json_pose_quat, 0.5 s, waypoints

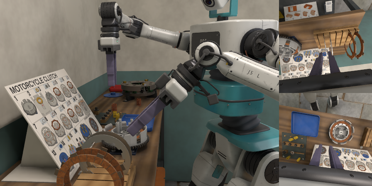R 488 -71 1040, 0 0 -100, 38 93 0, 26. L 497 274 972, 65 -27 -71, 38 93 0, 20. Base. Camera 657 900 1196, -27 -94 -20, -96 28 -2
{"right": {"position": [0.488, -0.071, 1.040], "rotation": [0.000, -0.192, -0.981, 0.001], "gripper": 0.026}, "left": {"position": [0.497, 0.274, 0.972], "rotation": [0.375, 0.179, 0.907, -0.074], "gripper": 0.020}, "base": [0.000, 0.000, 0.000]}

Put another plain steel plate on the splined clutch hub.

{"left": {"position": [0.521, 0.267, 0.946], "rotation": [0.373, 0.174, 0.907, -0.088]}}
